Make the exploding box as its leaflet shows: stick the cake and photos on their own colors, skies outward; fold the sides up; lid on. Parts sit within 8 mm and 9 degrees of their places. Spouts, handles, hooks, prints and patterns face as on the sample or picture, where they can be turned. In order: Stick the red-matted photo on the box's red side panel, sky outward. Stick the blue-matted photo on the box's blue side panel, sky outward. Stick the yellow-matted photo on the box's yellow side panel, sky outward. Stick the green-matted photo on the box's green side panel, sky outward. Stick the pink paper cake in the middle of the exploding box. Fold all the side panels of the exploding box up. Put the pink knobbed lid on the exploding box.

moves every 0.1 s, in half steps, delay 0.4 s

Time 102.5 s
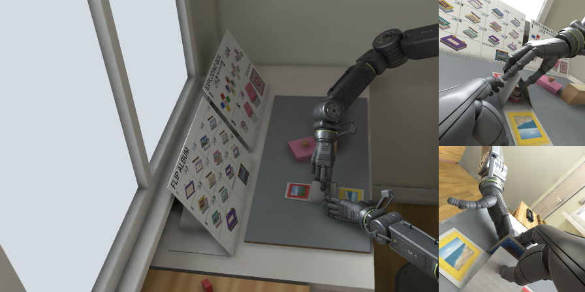C539 R550772527495598480476479405037t515531604i518585606m503575607r490549602l482533550e610710602 L565779513522547585597500476080t513531589i518390590m503389591r489389588l474394569e613735408

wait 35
L509498493
L516498486
L523498477
R502496500 L523498471502500500500
R502484500 L508492467504500500500
R502470500e495478509 L491484463506500499500
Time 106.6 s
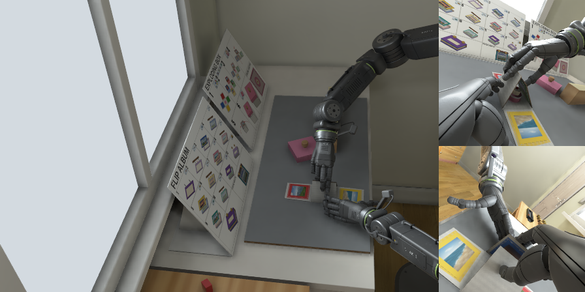C539 R550772527495598480476479405037t515531604i518585606m503575607r490549602l482533550e610710602 L566778512522547585597500476080t513531589i518390590m503389591r489389588l474394569e613735408

R502452500e496468515 L475480463506500499500
R502440500e494464515 L468478466508500497500
R502434500e496462517 L461482477512500497500
R502434502 L454486485518500496500
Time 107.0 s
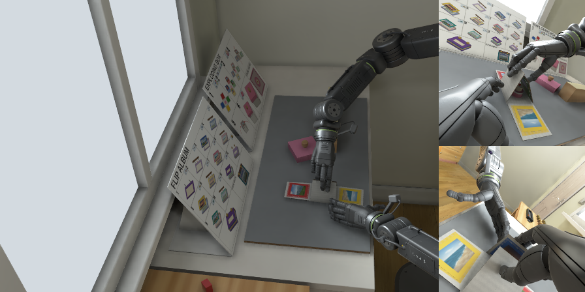C539 R550771527495598480476479405037t515530604i518584606m503575607r490549602l482533550e610710602 L568778507522546586597500476080t513531589i518390590m503389591r489389588l474394569e616733404

R502444502 L449492498522500495500
R502456500 L449496508525500493500
R502474500 L450500516525500493500
L452502520525500493500
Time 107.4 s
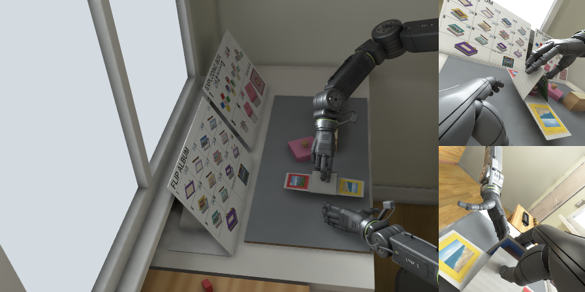C539 R550761527495598480476479405036t515530604i518584606m503575607r490549602l482533550e609704605 L562774502522541589597500476080t513531589i518390590m503389591r489389588l474394569e610726400

L452504522525500493500
L454504520523500493500
L462502517520500496500
L473502511516500496500
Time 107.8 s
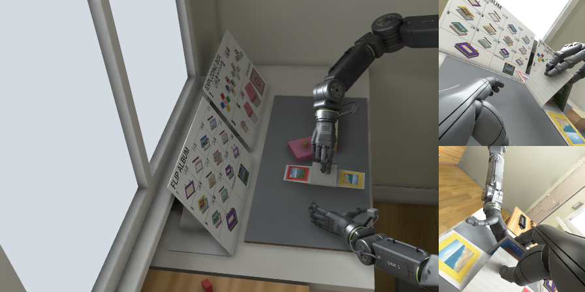C539 R550754527495598480476479405036t515530604i518584606m503575607r490549602l482533550e609699607 L553773503524526594597500475080t513531589i518390590m503389591r489389588l474394569e600723403

R504498500 L487500508
hold
hold
L500498500
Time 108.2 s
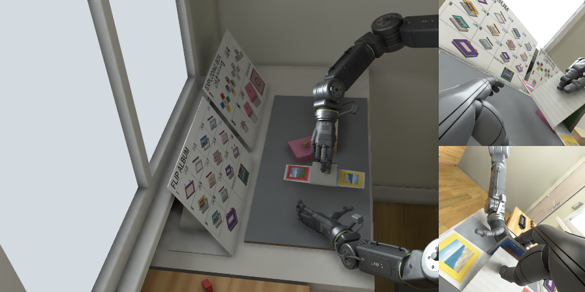C539 R550754527495598480476479405036t515530604i518584606m503575607r490549602l482533550e609699607 L545774506525512596597500475080t513531589i518390590m503389591r489389588l474394569e593726411

hold
L502498504t500498502i500503502m500503502r500503502l501502503
R502504500500500498500 L508500517500498500500t500496504i500505504m500505504r500505504l501504505
R500508500498502496500 L513500537t500496504m500505504
R500510502497502494500 L519500556t500497503i500504503m500505504r500504504l501504504
R500510502 L525498570t500498502i500504503m500505504r500504503l501504504
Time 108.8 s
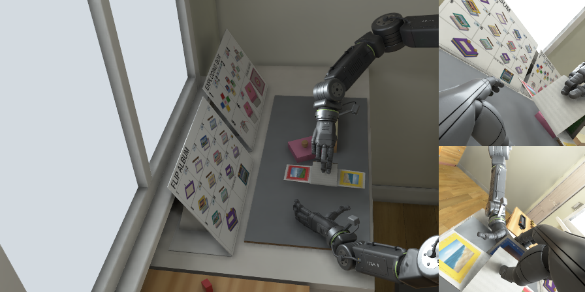C539 R550754527495598480476479405036t515530604i518584606m503575607r490549602l482533550e609699607 L544774507525509596597500475080t513531589i518390590m503389591r489389588l474394569e592727414

R502518502 L522498566t500498501i500504503m500505503r500504503
R504526500 L518498552t500498502i500503503m500505504r500505504l501502503
R502532500 L512498531t500497502i500504503m500505503r500504503l500503503
R502536500 Lt500497502i500504503m500505503r500504503l500504504
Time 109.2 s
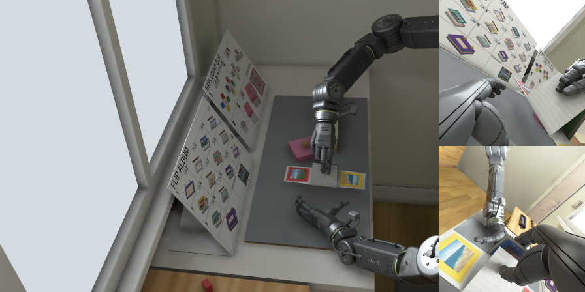C539 R550755527497598479475479406036t515530604i518584606m503575607r490549602l482533550e609700607 L545774512524509597597500476080t513527593i518395594m503395595r489394592l475399574e593729416

R502538498 Lt500496502i500506504m500506503r500505503l500505504
R502538498 L502498502500500502500t500496502i500501500m500505503r500505503l500505504
R502538500 Lt501496502m500504503r500505503l500509506
R502536500500502500500e499516488 Lt501502499m500504503r500505503l500505503
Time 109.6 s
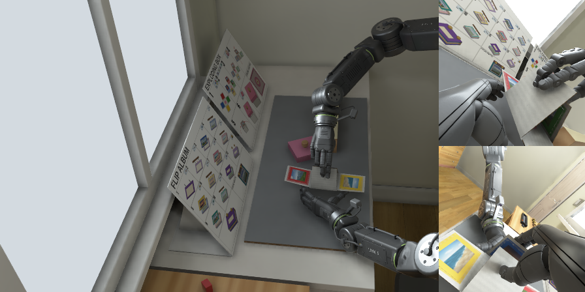C539 R550759527498598479474479406037t515530604i518584606m503575607r490549602l482533550e609703606 L548774522524509597597500476080t513524595i518398597m503401600r489399596l476402578e594733421

R504536500 Lm500505501r500505503l500505503
R502530500 Li500498499m500506501r500505502
R502520500 L502500496m500506500r500505501l500500501
R502510502 L501498494m500506501r500505500l501497498
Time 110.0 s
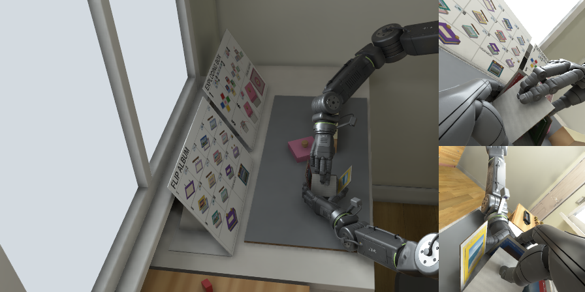C539 R550766527498598478474479406036t514530604i518584606m503575607r490549602l482533550e609707604 L548774523524509597597500476080t512520598i517402598m503407604r490405599l476410584e594734421

L501498494m500505500r500505500
L499498494m500505500r500505500
L499498494t500495502i500502501m500501500r500498500l499501500
L501500494t500485506i500507503m500504500l499501501
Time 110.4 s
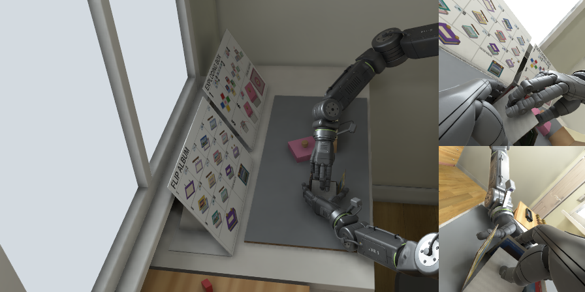C539 R550772527498598478474479406036t514530604i518584606m503575607r490549602l482533550e609710602 L548774522524509597597500476080t513523596i517400597m503413605r490411602l476413586e594734421

L502500496t501475508i500513505m500507500
Lt501475506i500512504m500508500
Lt501480504i500510504m500509500r500501500l500501501
R500498500500500500500 Lt500482502i500512505m500519498r500504500
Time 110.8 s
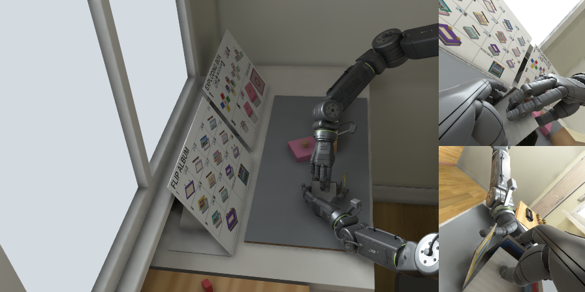C539 R550772527498598478474479406036t514530604i518584606m503575607r490549602l482533550e610710602 L548774521524509597597500476080t513522597i517399597m503417605r490416602l477413586e594733421

Lt500471500i500521505m500526497r500509500
Lr500513500
Lt500471499r500513500
Rt499494500i500499500m500507500r500502500 Lt500469498i500513501m501523497r500503500
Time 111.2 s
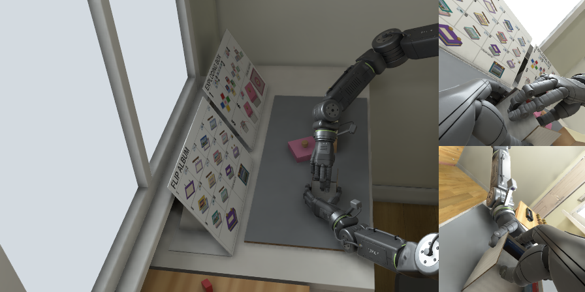C539 R550772527498598478474479406036t514530604i518584606m503575607r490549602l482533550e610710602 L548774521524509597597500476072t514500604i517413602m503418605r490413602l476414587e594733421

Rt498485499i500499500m500513499r500503500 Lt500469499i500512501r500503500
Rt499484500i499500500m500513499r500504500
R502500500t498482499m500510499r500505500
Rt499491499m500501500r499507501
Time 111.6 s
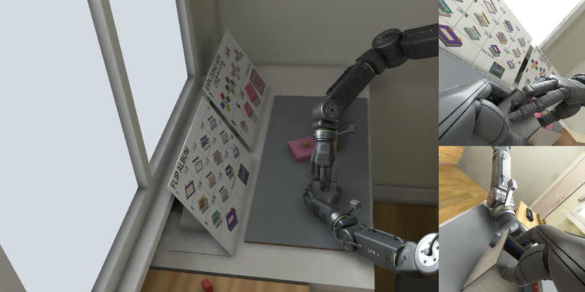C539 R550772527499598478474479406036t515530604i518584606m504575607r490549602l482533550e610710602 L547774521524509597597501476068t514501605i517420606m503421606r489420602l476416588e593733421

Rt499498500m500497501r499507502
Rt500503501r499507503
Rt500503501i500497501r499505502
Rt500502500i501495501r499504502 Lt498469499
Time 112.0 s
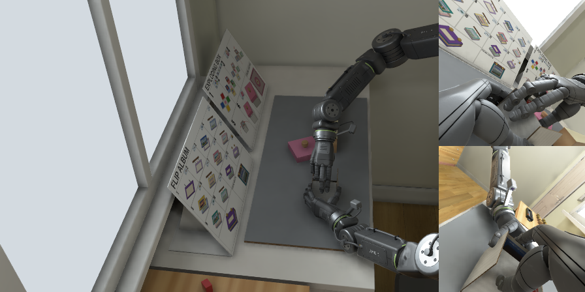C539 R550772527498598478474479406059t513515604i518584606m504588606r491549601l482533550e610710602 L547774521524509597597501476068t514501605i517420606m503421606r489419602l476416588e594733420

Ri501493502r499502501
Ri501493502r499500500
Ri501496501r500498499
Ri500497501r500498498
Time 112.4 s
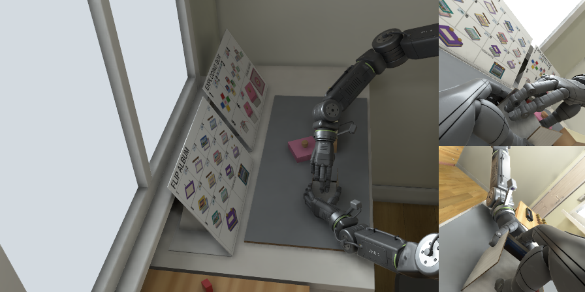C539 R550772527498598478474479406060t512513604i518585605m504586607r490552603l482533550e610710602 L547774521524509597597501476068t514501605i517420606m504421606r489419602l476416588e594733420

Ri498499500r501500498
Ri497501499r501503499
Ri496503499r501506500
R502490496i497502499r501507502
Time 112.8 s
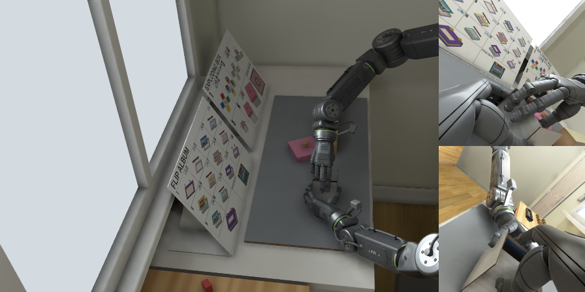C539 R550772527498598478474479406057t512514604i519582607m504585607r490549602l482533550e610710602 L547774521524509597597501476068t514501605i517421606m504421606r489419602l476416588e594733420

R498476486i500499500r500507503
R498454484i502498501r499504503
R496434486i502498501r498502502
R494434517504500500500i502499500r497503502e494458519
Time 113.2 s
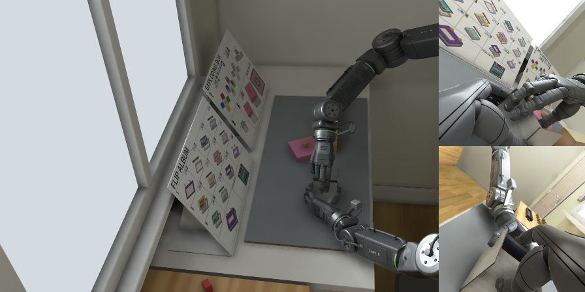C539 R550772527498598478473479406057t512514604i517583606m504585607r491549600l482533550e610710602 L547774521524509597597501476068t513502605i517421606m504421606r490419602l476416588e594733420

R490452564508502499500i501502499r499499500e510462531 Lt499469499i500510501r501504501
R485472605510504499500t500500501i500504499m500501499r500498499e521468538
R484484629512504499500
R482488637514504498500r501498499
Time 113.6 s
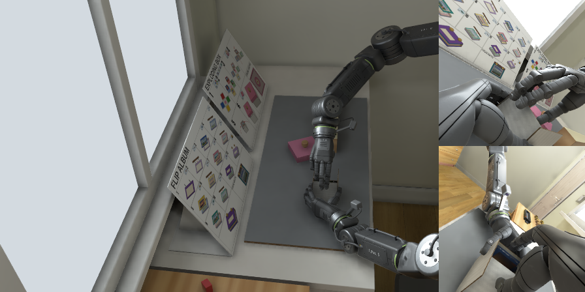C539 R549766525498598478473479406057t512514604i517583606m504585607r490553603l482533550e608707603 L548774521524509597597501476068t513502605i518421606m504421606r489419602l476416588e594733420

R482490637514504498500m500500499 L502498500
R482492635514504498500t500499500i500501500m500500499
R482494633514504498500e512482517
R484506617514504498500
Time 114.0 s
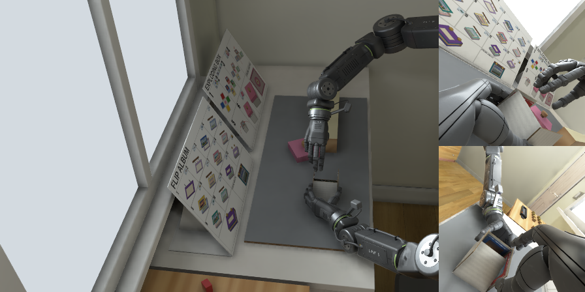C539 R546759540498599484472484405058t512514604i518584606m504586606r489552603l482533550e611701609 L548774521524509597597500476068t513502605i518421606m504421606r490419602l476416588e594733420

R487526592514504498500
R493540559512504499500
R497542529510504499500
R501530510
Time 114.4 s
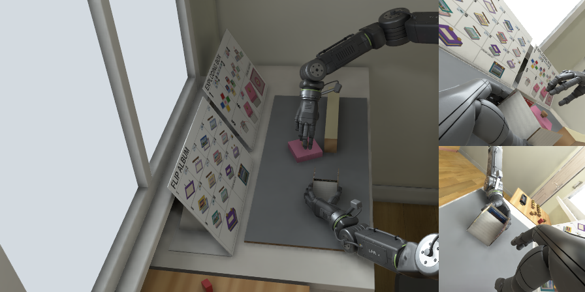C539 R543758564499600492469492405059t512513605i518585606m504586605r490550602l482533550e616698614 L548774521524509597597500476068t513502605i518421606m504421606r490420602l476416588e594733420

R502516502
hold
R502500498
hold
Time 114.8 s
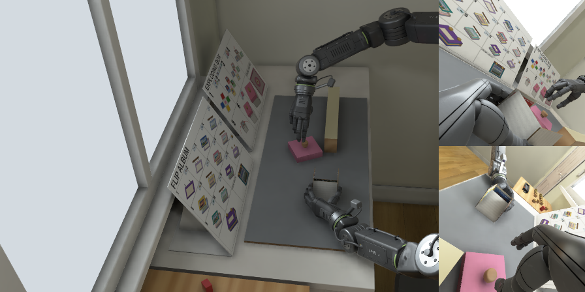C539 R540764577500600498467498406060t512513605i518585606m504586605r490550602l482533550e615699613 L548774521524509597597500476068t513502605i518421606m504421606r490420602l476416588e594733420

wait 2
R502506500t500501500i502499500m502496500r501487488
R502514500t500502500i502494500m502491500r502480463
R502524498i502491500m501488500r501487456
R502530498i501493499m500488500
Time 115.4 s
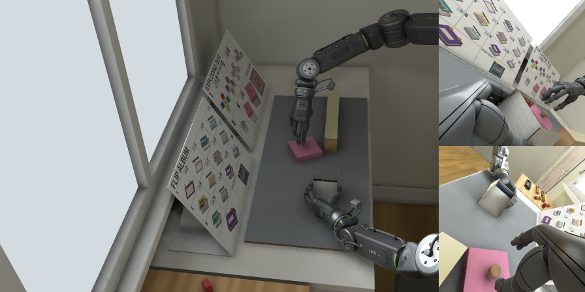C539 R540766578500600500466500406060t512513605i518585606m504586605r490550602l482533550e615700613 L548774521524509597597500476068t513502605i518421606m504421606r490420602l476416588e594733420

R502532498i500493499m500488500
R502528500i500491499m500489500
R502524500i500489500m500495500
R502516500i500495500m500496500 Lt500470499i499509501m500522497
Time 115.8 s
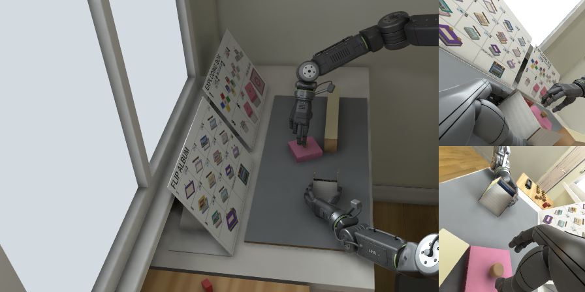C539 R540769577500600500467500406049t512514605i520577606m505576605r491532562l482533550e615701612 L548774521524509597597500476068t513502605i518421606m504421606r490420602l476416588e594733420

R502508500t500499500m500499500
Rt501507499i500498500m500495499r500500499l501500499
Rt501500500m500499500l501500500
R502500500500498500500t501506499i500496499m500497499
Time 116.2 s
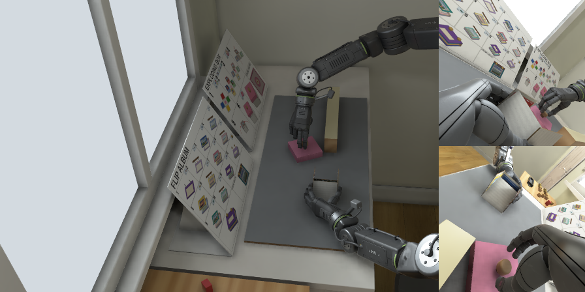C539 R540774577500600500466500406038t512515605i520566605m505565605r491534556l482533550e614704610 L548774521524509597597500476068t513502605i518421606m504421606r490420602l476416588e594733420

Rt500497501i500499500m500502501
Rt499497500
hold
Rt500503500i500498500m500497500
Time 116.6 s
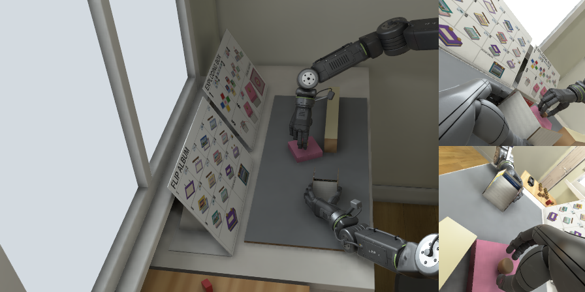C539 R540775577500600500467500406032t513518604i520564605m505562605r491534556l482533550e614705610 L548774521524509597597500476068t514502605i517421606m503421606r490420602l476416588e594733420

Rt500505500i500495500m500494500
Ri500495500
Rt500505500i500495500m500494500
Rt500504500i500495500m500494500
